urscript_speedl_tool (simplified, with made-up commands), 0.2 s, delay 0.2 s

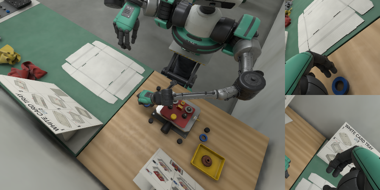R -38 407 463, 0 100 0, -54 0 -84, 23, tips 15 28 124, 24 66 126, 6 66 125, -10 40 66, -21 39 60. L 45 735 364, 0 100 0, 80 -1 -59, 46, tips 15 -16 125, 24 -77 125, 6 -78 125, -9 -41 66, -21 -39 59. Base. Camera 766, 2 87 49, 100 -3 0

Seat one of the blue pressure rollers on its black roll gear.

right: speedl(in_tool([0.000, 0.000, 0.000, 0.00, 0.00, 0.00]), a=5)
right: rq_move(194)
right: set_thumb([0.000, 0.000, 0.000])
right: set_index([0.000, 0.000, 0.000])
right: set_middle([0.000, 0.000, 0.000])
right: set_ring([0.000, 0.000, 0.000])
right: set_little([0.000, 0.000, 0.000])
left: speedl(in_tool([0.000, 0.000, 0.005, 0.00, 0.00, 0.00]), a=5)
left: rq_move(175)
left: set_thumb([0.001, -0.020, 0.000])
left: set_index([0.000, 0.022, 0.000])
left: set_middle([0.000, 0.021, 0.000])
left: set_ring([0.000, 0.000, 0.000])
left: set_little([0.000, 0.000, 0.000])
set_base([0.000, 0.000, 0.00])
